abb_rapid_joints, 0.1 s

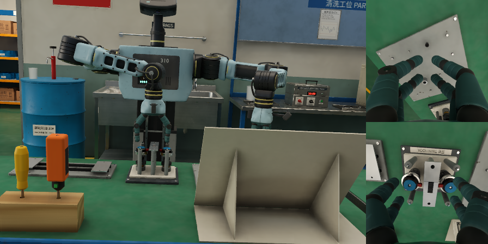R joints 100 15 -103 97 98 -78 -14, 421 11 131, 0 0 -100, -7 100 0, 87, tips 18 -53 132, 19 50 132, -19 50 132, -19 -50 132. L joints 78 73 -80 101 -94 90 4, 462 376 124, 0 0 -100, 92 -40 0, 13, tips 18 15 132, 19 -15 131, -19 -15 131, -19 15 131. Torso joints 740. Base. Camera 1563 62 415, -98 4 -19, 4 100 5
T_ROB_R: MoveAbsJ [100.0,15.2,-103.1,97.2,98.3,-78.3,-14.1], vmax, fine, tool0;
T_ROB_R: g_MoveTo 87.1;
T_ROB_R: Set_thumb [18.5,-52.9,131.7];
T_ROB_R: Set_index [18.6,50.3,132.0];
T_ROB_R: Set_middle [-18.6,50.3,131.9];
T_ROB_R: Set_ring [-18.6,-50.4,132.0];
T_ROB_L: MoveAbsJ [78.1,72.8,-79.7,100.7,-93.8,89.5,4.1], vmax, fine, tool0;
T_ROB_L: g_MoveTo 13.3;
T_ROB_L: Set_thumb [18.4,14.9,131.6];
T_ROB_L: Set_index [18.6,-14.5,131.3];
T_ROB_L: Set_middle [-18.6,-14.6,131.0];
T_ROB_L: Set_ring [-18.6,14.8,131.4];
Set_torso [740.1];
Set_base [0.0,0.0,0.0];

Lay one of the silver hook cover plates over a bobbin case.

T_ROB_R: MoveAbsJ [100.6,24.4,-102.1,104.5,97.5,-80.0,-37.0], vmax, fine, tool0;
T_ROB_R: g_MoveTo 111.4;
T_ROB_R: Set_thumb [18.5,-64.0,130.9];
T_ROB_R: Set_index [18.6,64.4,131.2];
T_ROB_R: Set_middle [-18.6,64.3,131.2];
T_ROB_R: Set_ring [-18.6,-64.2,131.3];
T_ROB_L: MoveAbsJ [78.1,72.7,-79.7,100.7,-93.8,89.6,4.2], vmax, fine, tool0;
T_ROB_L: g_MoveTo 12.8;
T_ROB_L: Set_index [18.6,-14.1,130.5];
T_ROB_L: Set_middle [-18.6,-14.8,131.2];
T_ROB_L: Set_ring [-18.6,14.7,131.5];
Set_base [-0.1,-0.1,0.0];
